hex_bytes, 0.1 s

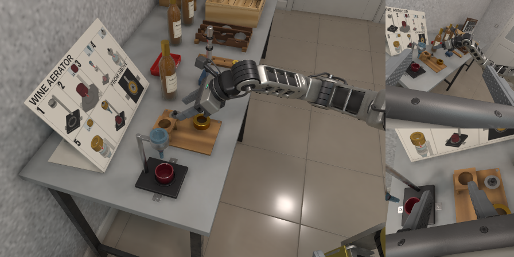R -32 607 609, -72 67 16, 21 0 98, 55. L 89 390 106, -21 7 98, 96 -19 22, 110. Base. Camera 785, -1 75 66, 100 1 0

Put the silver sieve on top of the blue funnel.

7968EB8B07A68038587F9800800800800800800000800800800
